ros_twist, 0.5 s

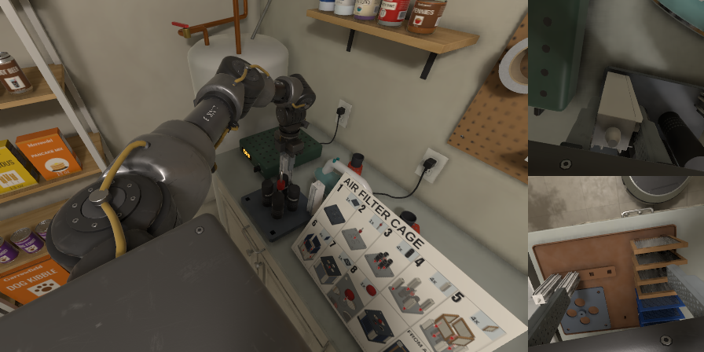R 341 -390 1238, 0 0 -100, 0 100 0, 110. L 570 575 1000, 0 -1 -100, -8 -100 1, 36. Base. Head 54 43. Camera 98 67 1585, 43 59 -68, 81 -59 0

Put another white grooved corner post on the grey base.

right_twist: {linear: {x: 0.000, y: 0.000, z: 0.000}, angular: {x: 0.00, y: 0.00, z: 0.00}}
right_gripper: {position: 0.110}
left_twist: {linear: {x: 0.000, y: 0.000, z: 0.000}, angular: {x: 0.01, y: 0.00, z: 0.00}}
left_gripper: {position: 0.051}
cmd_vel: {linear: {x: 0.000, y: 0.000}, angular: {z: 0.000}}
head: {pan: 0.00, tilt: 0.00}
